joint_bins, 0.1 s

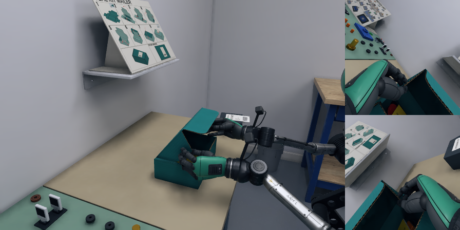R joints 2 14 -26 115 -55 -40 150, 545 -107 130, 85 52 -6, 52 -85 1, 4, tips 14 40 125, 22 59 126, 3 58 127, -12 52 121, -26 51 109. L joints 1 14 -25 115 -56 -39 149, 545 112 131, 86 -51 -6, -52 -86 -4, 4, tips 13 -38 124, 21 -56 127, 3 -57 127, -12 -53 121, -28 -49 110. Torso joints 291. Base. Camera 300 742 521, 39 -84 -37, -90 -43 1

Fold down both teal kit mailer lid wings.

129 124 125 126 119 119 132 0 128 128 128 128 127 128 128 127 128 128 128 128 127 128 128 129 128 124 127 119 119 135 0 128 128 128 128 128 128 128 128 128 128 128 128 128 128 128 128 128 128 128
